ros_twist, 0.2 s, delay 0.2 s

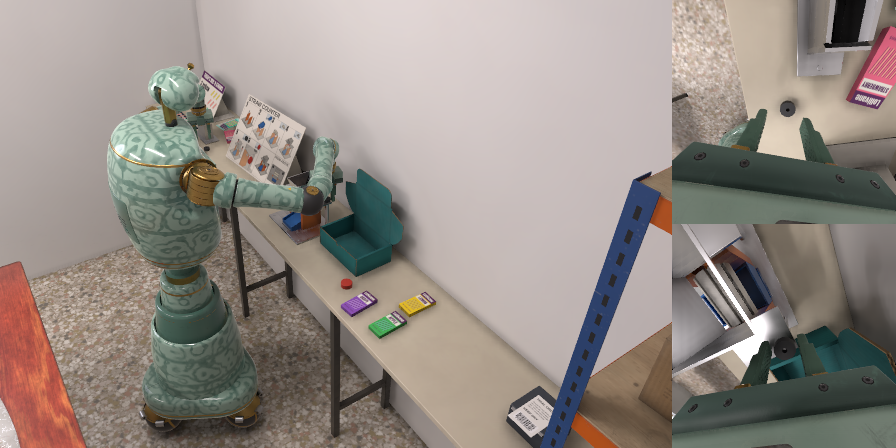R 525 -164 137, 0 0 -100, 97 -23 0, 37. L 381 657 72, 1 -1 -100, 96 -27 1, 47. Base. Camera -442 -1697 1344, 44 68 -59, 84 -55 0

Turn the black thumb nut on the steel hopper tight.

right_twist: {linear: {x: -0.001, y: -0.002, z: -0.002}, angular: {x: 0.01, y: 0.03, z: 1.83}}
right_gripper: {position: 0.037}
left_twist: {linear: {x: 0.000, y: 0.000, z: 0.000}, angular: {x: 0.00, y: 0.00, z: 0.00}}
left_gripper: {position: 0.047}
cmd_vel: {linear: {x: 0.000, y: 0.000}, angular: {z: 0.00}}
